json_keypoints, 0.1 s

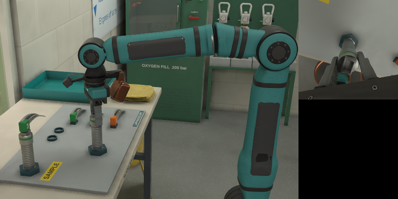R 569 122 133, -1 0 -100, 60 -80 0, 39. Camera 95 1266 701, 23 -90 -38, -97 -25 1
{"arm": {"points": [569.3, 122.3, 253.4, 551.2, 146.0, 133.6, 586.2, 98.8, 133.3]}}

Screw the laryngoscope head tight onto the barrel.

{"arm": {"points": [569.7, 121.7, 253.3, 557.7, 143.5, 133.4, 580.3, 100.3, 133.2]}}
